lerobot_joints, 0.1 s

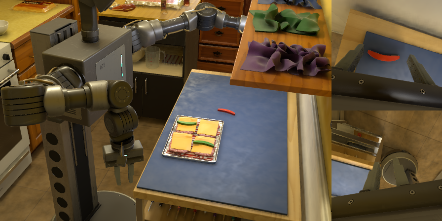R joints 137 59 -127 127 -80 20 22, 401 -400 114, 0 0 -100, -76 -65 0, 26. L joints 107 50 -124 53 -51 12 -67, 688 621 60, 47 11 -88, 23 -97 1, 90. Torso joints 661. Base. Camera 884 -1220 916, -34 79 -51, 92 40 1
{"right_j1.pos": 137.0, "right_j2.pos": 58.7, "right_j3.pos": -127.5, "right_j4.pos": 127.4, "right_j5.pos": -79.6, "right_j6.pos": 20.4, "right_j7.pos": 22.3, "right_grip.pos": 24, "left_j1.pos": 106.9, "left_j2.pos": 50.5, "left_j3.pos": -124.3, "left_j4.pos": 52.9, "left_j5.pos": -51.0, "left_j6.pos": 12.0, "left_j7.pos": -67.0, "left_grip.pos": 82, "t1.pos": 661.3, "forward.pos": 0.0, "left.pos": 0.0, "turn_left.pos": 0.0}

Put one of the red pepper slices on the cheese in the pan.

{"right_j1.pos": 136.9, "right_j2.pos": 58.7, "right_j3.pos": -127.5, "right_j4.pos": 127.4, "right_j5.pos": -79.6, "right_j6.pos": 20.4, "right_j7.pos": 22.4, "right_grip.pos": 24, "left_j1.pos": 106.9, "left_j2.pos": 50.6, "left_j3.pos": -124.2, "left_j4.pos": 53.4, "left_j5.pos": -50.8, "left_j6.pos": 11.4, "left_j7.pos": -66.7, "left_grip.pos": 82, "t1.pos": 661.2, "forward.pos": 0.0, "left.pos": 0.0, "turn_left.pos": 0.0}
